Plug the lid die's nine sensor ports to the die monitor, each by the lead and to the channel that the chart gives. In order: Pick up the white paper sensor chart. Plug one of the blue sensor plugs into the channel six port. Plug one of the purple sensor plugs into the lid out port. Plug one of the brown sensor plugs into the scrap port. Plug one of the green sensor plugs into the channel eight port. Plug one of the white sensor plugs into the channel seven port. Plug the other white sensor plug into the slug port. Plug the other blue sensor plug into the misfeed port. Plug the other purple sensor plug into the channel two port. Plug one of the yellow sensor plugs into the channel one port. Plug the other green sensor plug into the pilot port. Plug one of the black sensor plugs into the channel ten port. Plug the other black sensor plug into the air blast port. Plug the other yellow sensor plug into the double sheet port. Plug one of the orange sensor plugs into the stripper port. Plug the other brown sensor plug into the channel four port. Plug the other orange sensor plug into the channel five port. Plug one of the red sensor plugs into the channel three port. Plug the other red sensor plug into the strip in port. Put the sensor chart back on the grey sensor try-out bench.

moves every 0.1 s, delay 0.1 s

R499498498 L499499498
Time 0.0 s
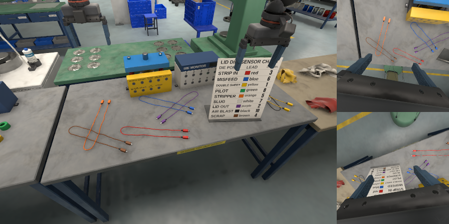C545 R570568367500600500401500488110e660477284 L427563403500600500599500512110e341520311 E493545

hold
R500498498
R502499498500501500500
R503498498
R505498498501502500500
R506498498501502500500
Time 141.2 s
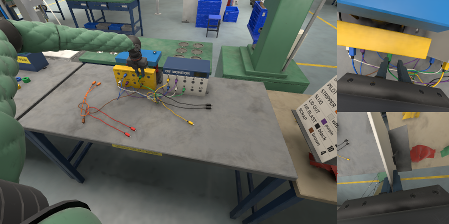C545 R670576354480598504596520479004e689536225 L458636466506598519596499471025e372541366 E519545

L549487473498519497500e520498511
L555493474499521497500e526502515
L556497475499522496500e528506516
L556500476500522495500e530509517
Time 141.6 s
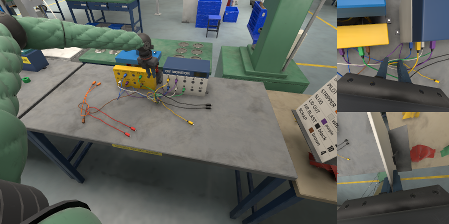C545 R670576355480598504596520479004e689536225 L478632456515598514584495447025e376539368 E519545

L555502476500522495500e531512517
L557502477501522494500e531513516
L557502478502522494500e535512517
L557504479502522494500e537516517
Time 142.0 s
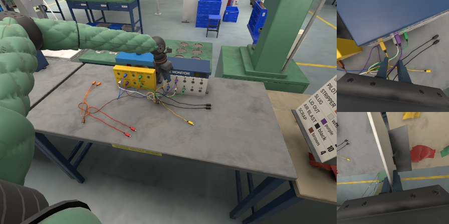C545 R670576354480598504596520479004e689536225 L501633446525596509563490423025e384541372 E519545

L558504479503522494500e539518517
L557506480503521493500e537522515
L557507481504521493500e541520515
L555511482504521493500e542524514
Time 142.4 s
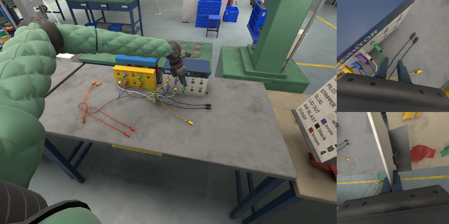C545 R670576355480598504596520479004e688536225 L525636438535594503536489407025e396546378 E519545

L555515482505520493500e542528512
L551522483505519492500e540534510
L548531484505518492500e540538508
L537535488505515493500e537538506
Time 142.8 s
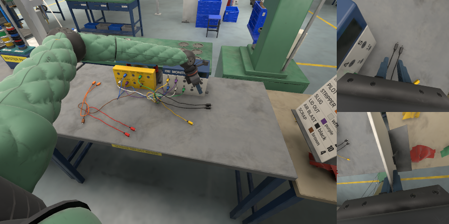C545 R670576354480598504596520479004e688535225 L548643431544590497507494400025e410554382 E519545

L530538489504512495500e533537503
L518531493503508496500e525531501
L510521495502505497500e519526500
L504510498
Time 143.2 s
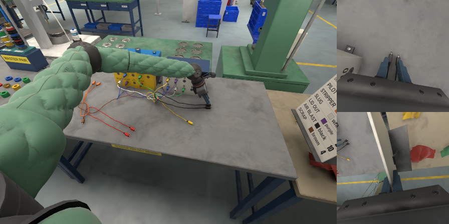C545 R669576354480598504596520479004e688536225 L559658427549587494491498400025e420567383 E519545

hold
L498499499500500500500
hold
L499499500500500500497
L499500502501498500496
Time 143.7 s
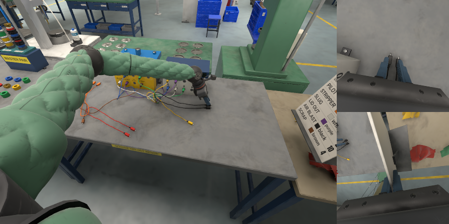C545 R669576354480598504596520479004e688536225 L560660427550587494490499401025e421570383 E519545

L500502504501496500500
L499504505501496500500
L499507504501497500500
L499510502
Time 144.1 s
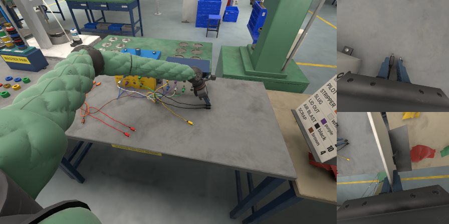C545 R669576354480598504596520479004e688536225 L560662429550587497494500400021e422570383 E519545

L500511500
L499508499
hold
hold
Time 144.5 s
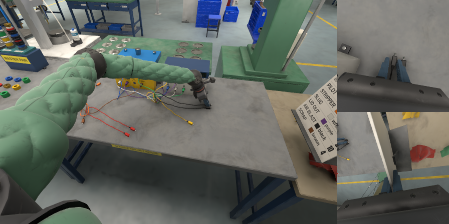C545 R669576354480598504596520479004e688536225 L560666430550587498495500400021e423573383 E519545

L499498499500500500497
L499498499500500500496
L499498499500500500497
hold
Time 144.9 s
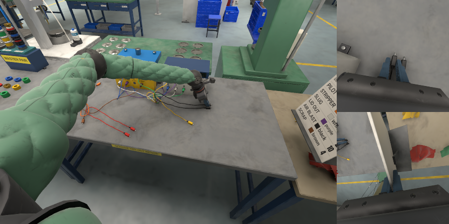C545 R669576354480598504596520479004e688536225 L560666430550587498495500400017e423573383 E519545

L499498499500500500497
hold
L499498499500500500497
hold
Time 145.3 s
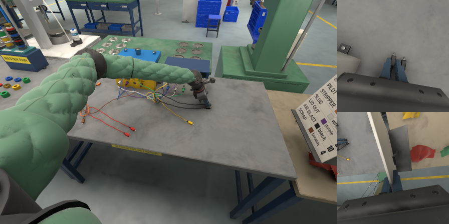C545 R669576354480598504596520479004e688536225 L560666430550587497495500400012e423573383 E519545

hold
L498498499500500500496
L498498499500500500508
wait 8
L497493500500494501490e509494502
L495488501500487503500
L493479504500478504500
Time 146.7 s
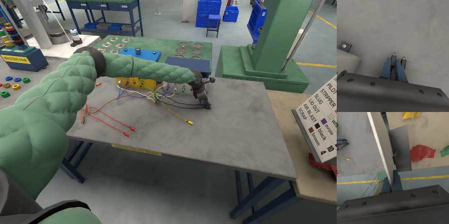C545 R669576354480598504596520479004e688535225 L560665430549587500501500400013e423571383 E519545

L491475506500471506500
L489470509500466505500
Re498499511 L490469510500464504500e508488501
L489470513500461502500e502514500
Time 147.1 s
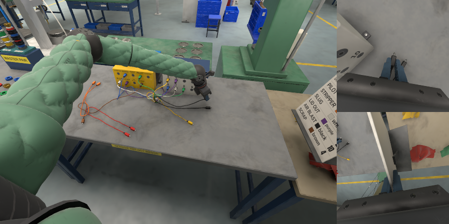C545 R669576354480598504596520479004e688535225 L556655433539590518540501409012e424556384 E519545

L486477516501456501500e497542497
L482486520503452498500e505543498
L482506519505455496500
L486520514506463495500
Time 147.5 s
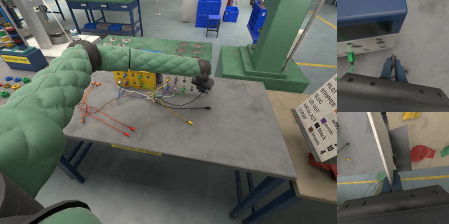C545 R669576355480598505596520479004e688535225 L551647440521590539586502449012e421565383 E519545

L490524508505475496500
L493519504503486498500
L496509501501494499500
hold
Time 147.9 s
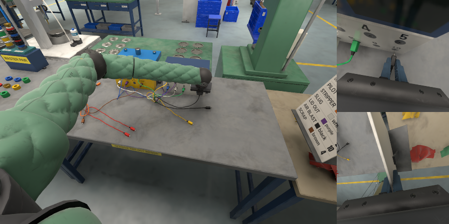C545 R669576354480598504596520479004e688535225 L548656444511587549598500479012e423573383 E519545

hold
hold
L501498502500501500500
L502498505500501501500
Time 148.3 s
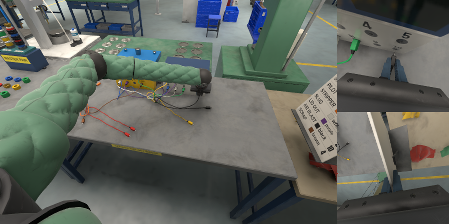C545 R669576354480598504596520479004e688535225 L548657444511587549598499479012e423574383 E519545

L502498508
L501499509e514500501
L500499509
L502499511
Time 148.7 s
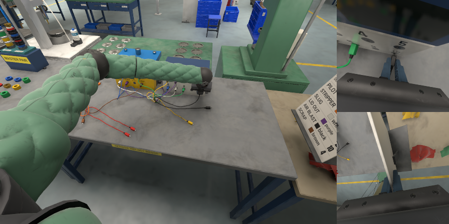C545 R669576355480598504596520479004e688535225 L549657447510587548598501479012e426573383 E519545

L501499509
hold
hold
hold
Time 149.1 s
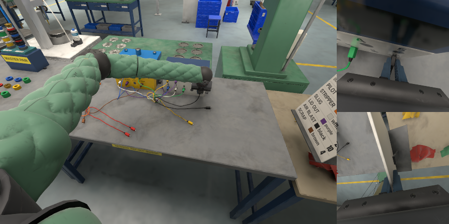C545 R670576355480598504596520479004e688535226 L549657449510587548598501479012e427573384 E519545

L500499501
L499499497
hold
L499499497
hold
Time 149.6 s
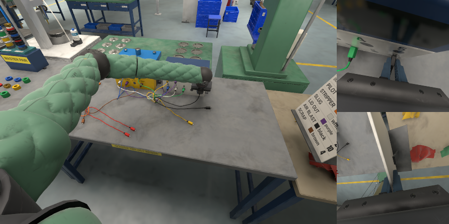C545 R670576355480598504596520479004e688535225 L549657448510587549598501479012e426573383 E519545

L499499497
L499499497500501499513
hold
hold
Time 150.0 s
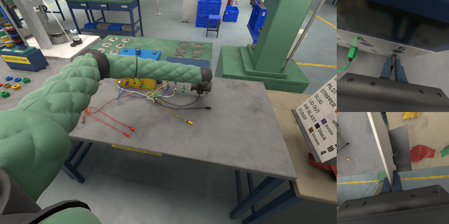C545 R669576354480598504596520479004e688535225 L549657448510586549598500479012e426573383 E519545

L499499497499500500500
L498497499
L499492497500502500500
L501484494500506501500
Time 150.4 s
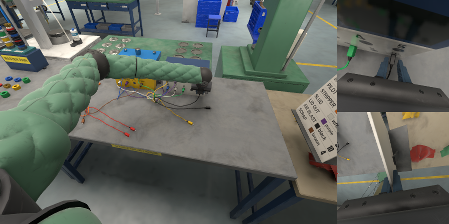C545 R669576354480598504596520479004e688535225 L549657448511587549598500478025e426573383 E519545

L504472488498512502500
L508462481496520503500e498479502
L510467469495530503500e496480502
L511478458494539503500
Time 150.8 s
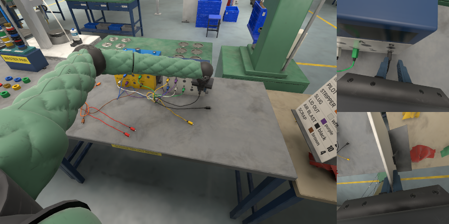C545 R669576354480598504596520479004e688535225 L551647443516588544593502463025e423568383 E519545

L509493452494543502500
L508502450496545500500
L505516452498544497500e489517496
L502525454499542495500e492521496
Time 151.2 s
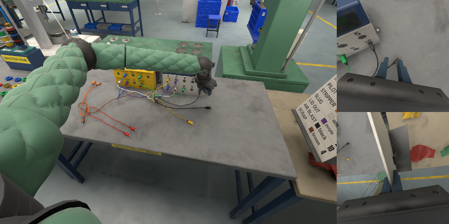C545 R669575355480598504596520479004e688535225 L555642425533591524557501418025e416564383 E519545

L499533459500536494500
L497535468501529493500
L496529477502520494500
L496519486501513496500
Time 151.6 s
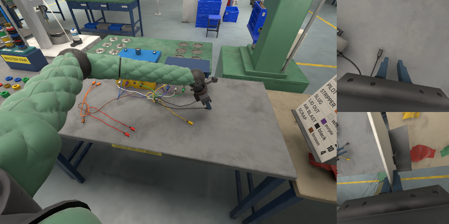C545 R670576355480598504596520479004e688535225 L556655409547588503509499400025e410573380 E519545

L498508497500506498500
L500502507500502499500
L503499517
L504499523e520504504
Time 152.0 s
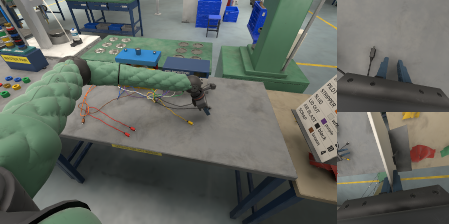C545 R670576355480598504596520479004e688535225 L556660408550586498497499400025e409578379 E519545

L505499526e521504504
L504498526e522505504
L503498520
L501498513
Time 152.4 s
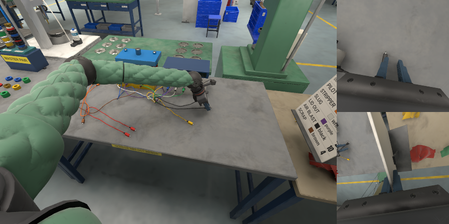C545 R670576355480598504596520479004e688535225 L558660418550586498497499400025e413578380 E519545

L500499505
L499498501
hold
L499498500
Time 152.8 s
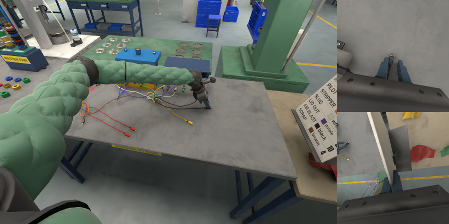C545 R669576354480598504596520479004e688535225 L559660421550586498497499400025e415579380 E519545

L499499500
L499504501501499500500
L500510503501498500500
L500513502
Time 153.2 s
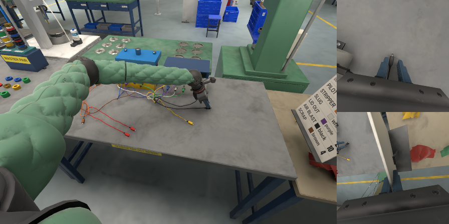C545 R670576355480598504596520479004e688535225 L559661422550586499498500400025e415579380 E519545

L499512500
L498507499
hold
hold
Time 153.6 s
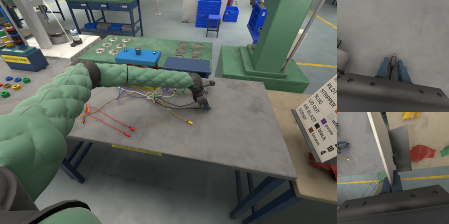C545 R669576355480598504596520479004e688535225 L559666423550586500499500400025e416582380 E519545

L498498499500500500475
hold
hold
hold
hold
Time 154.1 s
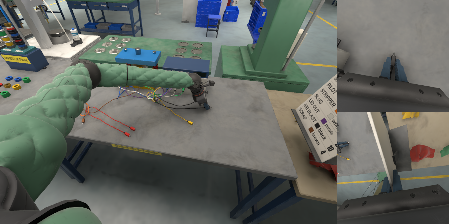C545 R670576355480598504596520479004e688535225 L559666423550587500499500400012e416582380 E519545

L499498499
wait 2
L495491500500498500500
L491483502500497501500e501491502
L484469504500494502500e496482503
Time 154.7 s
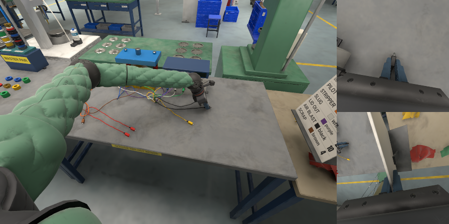C545 R669576354480598504596520479004e688535225 L558665423550587501501500400012e415582380 E519545

L477458505499491503500e489476502
L467451508499488503500e479474499
L460450511499486503500e475474497
L452457513499484503500e471478494
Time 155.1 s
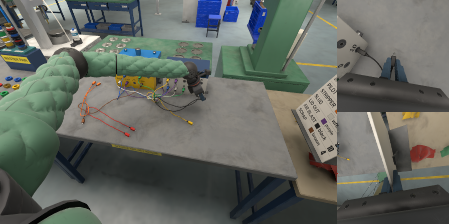C545 R669576354480598504596520479004e688535225 L548648426546588507515500401012e407571380 E519545

L446465515499483503500e470481492
L443475516500484503500e467485489
L439479516500483503500e466488487
L438484516500483502500e467490486
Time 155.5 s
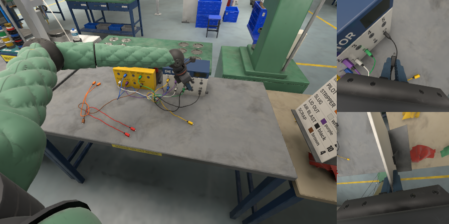C545 R670576355480598504596520479004e688535225 L526635433540590516538500407012e391561376 E519545

L438487516500483501500e469494485
L438490516501483501500e468496483
L438491516501482501500e469496482
Re499505512 L436494516502482500500e470499483
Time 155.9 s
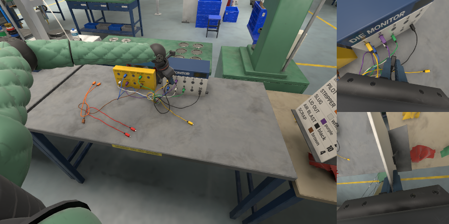C545 R670576355480598505596520479004e689535225 L501631440533591526559502419012e374557368 E519545

L436493517502483500500e473499482
L436494517502483500500e472500480
L438491517502483499500e475498481
L436494518503483498500
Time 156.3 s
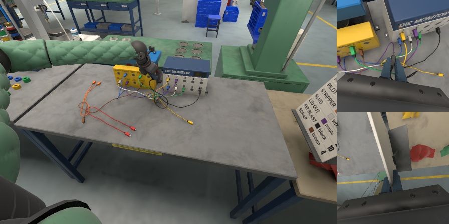C545 R670576355480598504596520479004e689536225 L476628447526590536577503436012e360555358 E519545

L436498518503483498500
L438507519503482498500
L443518521504482498500e490508490
L455533521503484498500e500511499
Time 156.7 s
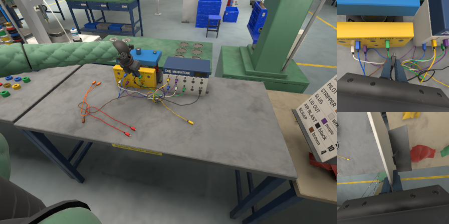C545 R670575355480598505596520479004e689536226 L451629455519588545591502458012e348556348 E519545

L468545522502486498500e510514509
L483552520501489499500e519519517
L494548519500492499500e525520522
L501534514499495500500e523515519
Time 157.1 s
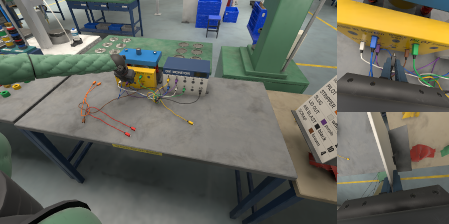C545 R671576355480598503596520479004e689536226 L440648465512586549597501475012e349561348 E519545

L502522508499497500500e520511517
L501509502
L500501499
hold
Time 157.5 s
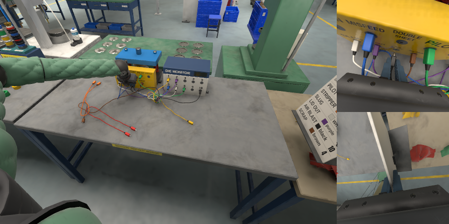C545 R670575354480598504596520479004e689536225 L440656468510587549598500479012e353564352 E519545

hold
hold
hold
L500499500
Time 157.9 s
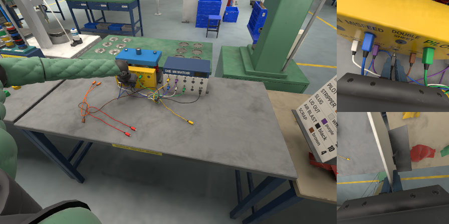C545 R670576355480598504596520479004e689536226 L440656468510587549598500479012e354564353 E519545

L500499500
hold
hold
L500499500501499499500
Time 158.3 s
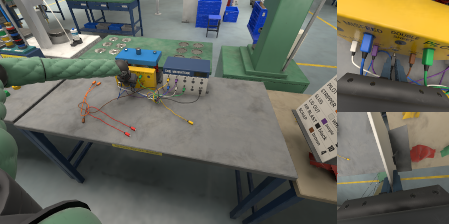C545 R670576355480598504596520479004e689536225 L441656468510587549598500479012e354564353 E519545

L500499503
L500499506
L501498509
L502498510
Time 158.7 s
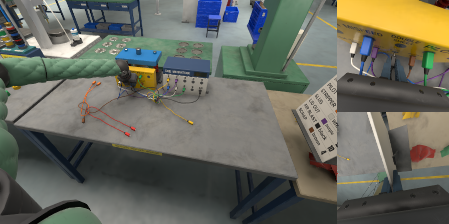C545 R670575355480598504596520479004e689536225 L441657470511586549598500479012e355565353 E519545

L501499510
L501499508
L500499507
hold
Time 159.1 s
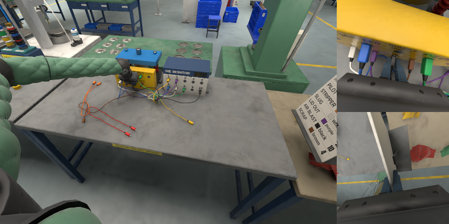C545 R670576355480598504596520479004e689536226 L442656473510587548598500479012e357565356 E519545

hold
L499499500
L498499497
hold
hold
